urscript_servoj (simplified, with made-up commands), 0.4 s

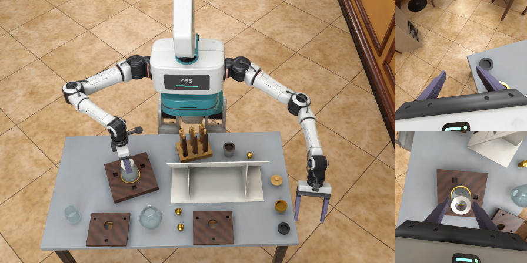R joints 97 55 -91 108 -85 93 -56, 440 -258 134, 0 0 -100, 95 32 0, 74. L joints 76 58 -77 53 -91 57 -11, 650 534 71, 50 -4 -86, -7 -100 0, 96. Torso joints 248. Base. Camera 1439 137 1655, -62 -5 -79, -5 100 -2
right: servoj([1.6890, 0.9644, -1.5911, 1.8827, -1.4832, 1.6193, -0.9741])
right: rq_move(108)
left: servoj([1.3268, 1.0188, -1.3383, 0.9336, -1.5868, 0.9955, -0.1969])
left: rq_move(64)
set_torso([0.248])
set_base([0.000, 0.000, 0.0000])

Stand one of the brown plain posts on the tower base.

right: servoj([1.7580, 0.9302, -1.5367, 1.8903, -1.4063, 1.7044, -0.9208])
right: rq_move(184)
